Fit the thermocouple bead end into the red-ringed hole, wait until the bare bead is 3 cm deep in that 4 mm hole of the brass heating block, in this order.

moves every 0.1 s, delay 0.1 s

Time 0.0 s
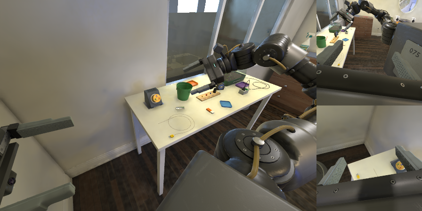C537 R532560378414550510485457589110e627548320 L467542283590507543542512410110e386593238

hold
B500500498
B500500493
B500500486
B500500479
B500500472
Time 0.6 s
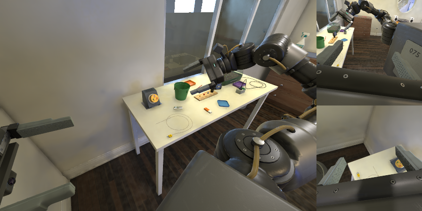C537 R532560378414550510485457589110e626548321 L467542283590507543542512410110e386593237

R501500500 B500500466
B500500459
R501500499 B500500453
B500500446
R502500499 B500500441
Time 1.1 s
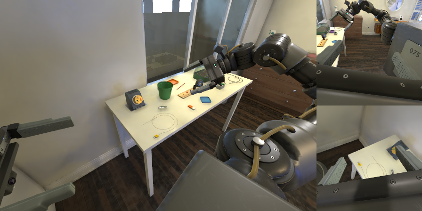C537 R532561378414550510485457589110e625548322 L467542283590507543542512410110e386593236

L501500500 B500500436
B500500431
R500499500 B500500427
B500500424
B500500420
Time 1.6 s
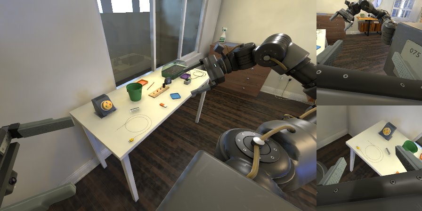C537 R533560378414550510485457589110e625548322 L468542283590507543542512410110e386594235

B500500416
R501500499 B500500414
B500500413
B500500410
B500500411
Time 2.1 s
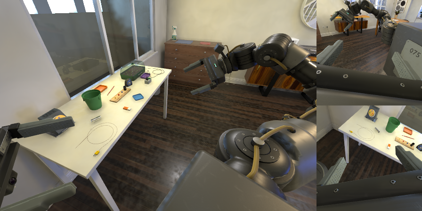C537 R533561378414550510485457589110e624548323 L468542283590507543542512410110e386594234

B500500409
B500500411
B500500410
B500500413
B500500415
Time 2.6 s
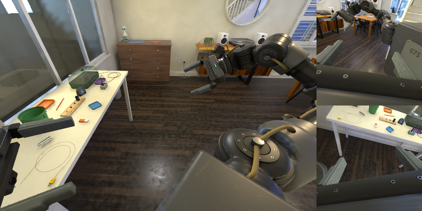C537 R533561378414550510485457589110e624548323 L468542283590507543542512410110e386594234

B500500418
B500500421
B500500424
B500500429
B500500434
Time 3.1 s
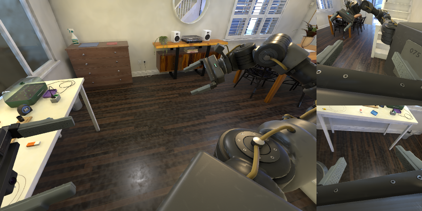C537 R533561378414550510485457589110e625548322 L468542283590507543542512410110e386594235

R499500500 B500500439
B500500443
B500500449
R499499500 B500500455
B500500462
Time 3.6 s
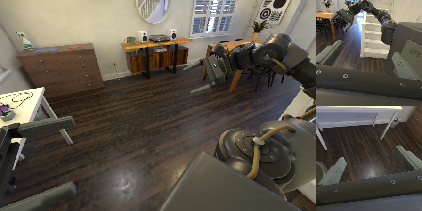C537 R533561378414550510485457589110e625548321 L468542283590507543542512410110e386594236

B500500469
B500500475
R499500500 B500500482
R498500500 L499500499 B500500489
hold
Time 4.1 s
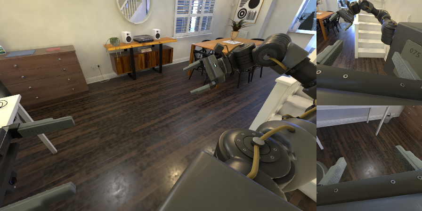C537 R532560378414550510485457589110e627548320 L468542283590507543542512410110e386594238

B504500501
B511500503
B520500505
B527500506
B534500508
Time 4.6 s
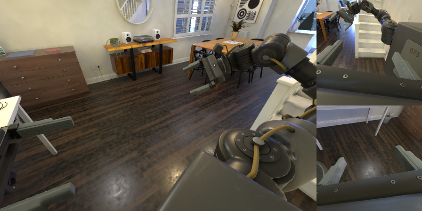C537 R532560378414549510485457589110e628548319 L467542283590507543542512410110e387594238

B540500509
B546500510
B552501511
B558501512
B563501513
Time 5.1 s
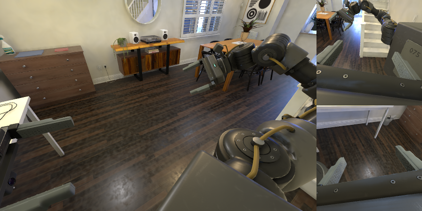C537 R532560378414549510485457589110e629548317 L467542283590507543542512410110e388594237

B566501512
B569501514
B573501514
B575501515
B576501516
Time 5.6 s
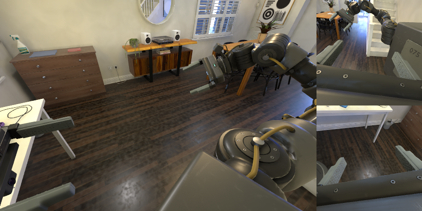C537 R532560378414550510485457589110e630548317 L467542283590507543542512410110e389594236

B578501516
B578501516
B576501516
B574501515
B571501514
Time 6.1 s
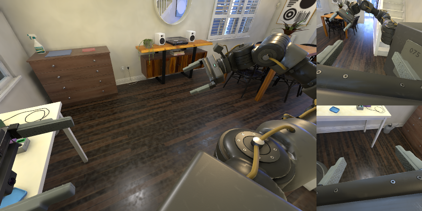C537 R532561378414550510485457589110e631548316 L467542283590507543542512410110e389594236

B568501514
B565501513
B561501512
B556501511
B549501510
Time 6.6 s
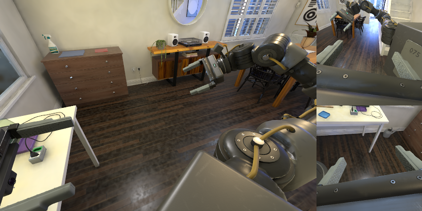C537 R532561378414550510485457589110e630548317 L467543283590507543542512410110e389594236

B543500508
B537500506
B531500506
B523500506
B515500504
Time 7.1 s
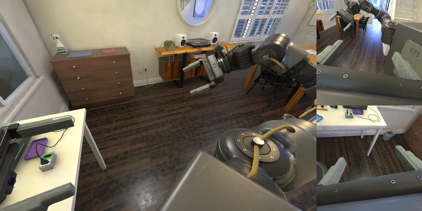C537 R532561378414550510485457589110e628548318 L467543283590507543542512410110e387594237

B508500502
B503500503
B500500506
B499500514
B500500521
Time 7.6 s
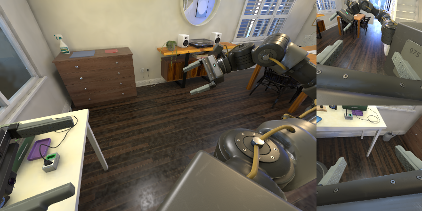C537 R532560378414550510485457589110e627548319 L467542283590507543542512410110e386594239

B500500528
R498500500 B500500534
B500500541
L500499499 B500500548
B500500552
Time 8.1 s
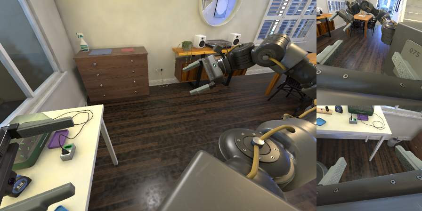C537 R532560378414549510485457589110e628548318 L467542283590507543542512410110e386594240

R498500499 B500500558
L499500499 B500500564
B500500569
B500500573
B500500576
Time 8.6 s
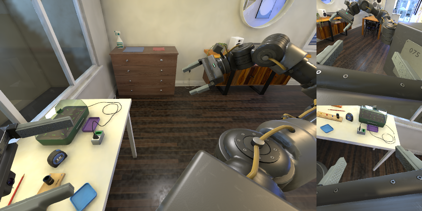C537 R532561378414550510485457589110e629548317 L467542283590507543542512410110e386593241

R499499500 B500500580
B500500584
B500500585
B500500587
B500500589
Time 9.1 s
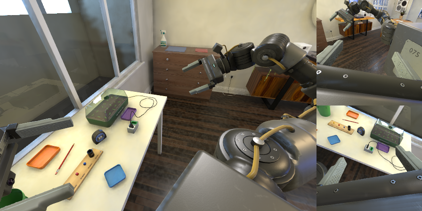C537 R531560378414550510485457589110e630548317 L467542283590507543542512410110e387593242

B500500590
B500500591
B500500591
B500500590
B500500588
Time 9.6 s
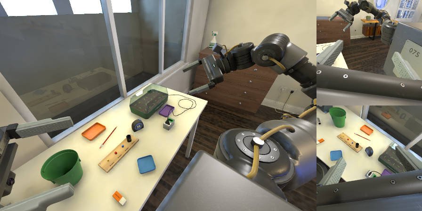C537 R531560378414550510485457589110e630548316 L467542283590507543542512410110e387593242

B500500586
B500500584
B500500581
B500500577
B500500574
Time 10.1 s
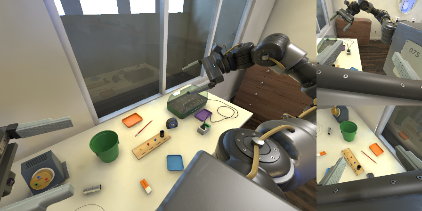C537 R531560378414550510485457589110e629548317 L467542283590507543542512410110e386593241

B500500569
B500500564
R501500500 B500500558
B500500553
B500500548
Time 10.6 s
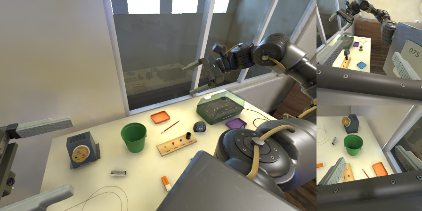C537 R532560378414550510485457589110e629548318 L467542283590507543542512410110e386593240

R501500499 B500500542
B500500535
B500500528
L501500500 B500500522
R501500500 B500500515
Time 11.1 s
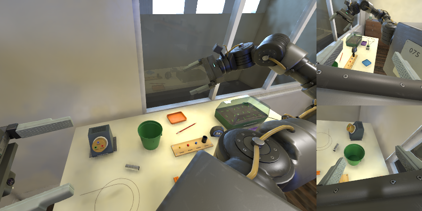C537 R532561378414550510485457589110e628548319 L467542283590507543542512410110e386593239

R502500500 B500500508
hold
hold
hold
hold
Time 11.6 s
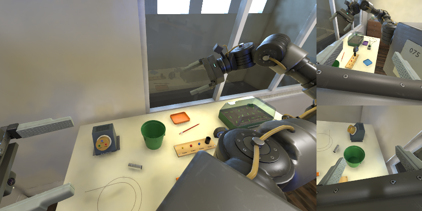C537 R532561378414550510485457589110e627548320 L467542283590507543542512410110e386594238

R498501499499500500493
R488509493496500498500
R476519485493500496482
R461530476489500494500
R451535471487501492487
R446537467486501490500
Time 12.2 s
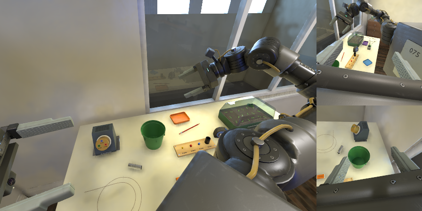C537 R524567373416554506484465592092e625548324 L467542283590507543542512410110e386593238

R445537466487501490488
R445536464488500489500
R446536463489500489489
R447535463491500488500
R447535463492500488489
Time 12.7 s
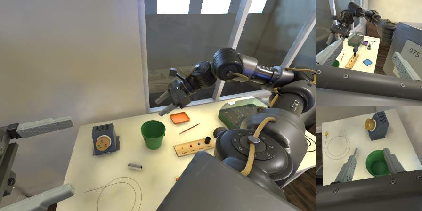C537 R499584357426567494481488597057e610549346 L467542283590507543542512410110e386593238

R447535463494500489500e419518558
R448537464496500489488e411517550
R450539464498500490500e407516540
R452540463499499490490
R453542464500499492500
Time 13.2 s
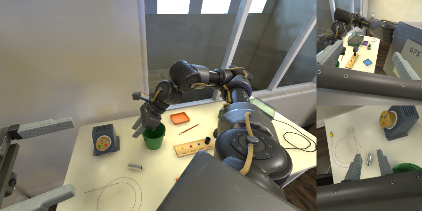C537 R474602341439578487480501598034e572557372 L467543283590507543542512410110e386594238

R454544465500499493500
R456547466501499494500e418521501
R457549467502498495500e424522494
R459551469503498496500
R461551469502498497500
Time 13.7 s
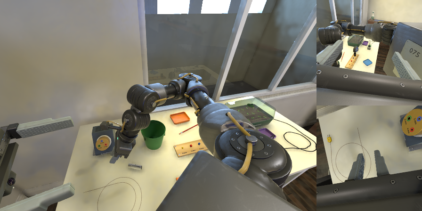C537 R452623324449585486478503598024e531567376 L467542283590507543542512410110e386593238

R466548473502498498500
R471542477502498499500
R478533483502499500500
R484523488502499501500
R492513494
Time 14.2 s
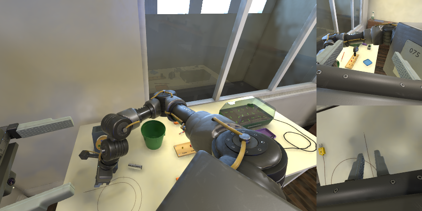C537 R437644312453587487475501597024e509583367 L467542283590507543542512410110e386593238

hold
hold
hold
hold
R499501500500500500492
